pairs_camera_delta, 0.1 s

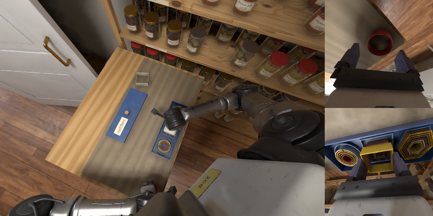R 47 98 710, 0 31 95, 39 -87 29, 65. L -52 386 623, 0 31 95, 16 94 -31, 90. Base. Camera 795, 0 -31 -95

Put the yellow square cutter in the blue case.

R: position x=+0 y=-1 z=+0 rotation rx=+0.1 ry=+0.0 rz=+0.0 grip=-13 | L: position x=-2 y=+8 z=+8 rotation rx=-0.5 ry=+0.5 rz=+1.4 | base forward=+0 left=+0 turn_left=+0.0
